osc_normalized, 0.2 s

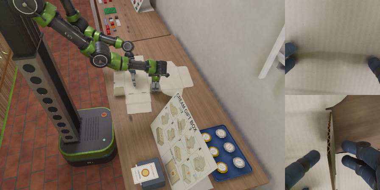R 578 -131 44, -14 -1 -99, -2 -100 1, 29, tips 0 -26 146, 12 20 147, -12 20 146. L 457 4 19, 6 1 -100, -1 -100 -1, 100, tips 0 59 145, 12 -57 147, -12 -59 147. Base. Camera 427 -1092 1052, 5 67 -74, 99 -12 -4

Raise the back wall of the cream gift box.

[0.000, 0.000, 0.000, 0.006, 0.005, 0.000, 0.84, 0.000, 0.046, -0.016, 0.000, -0.037, -0.013, 0.000, -0.034, -0.013, 0.000, 0.000, 0.000, 0.000, 0.000, 0.000, -0.57, 0.000, 0.000, 0.000, 0.000, 0.000, 0.000, 0.000, 0.007, -0.002, 0.000, 0.000, 0.000]
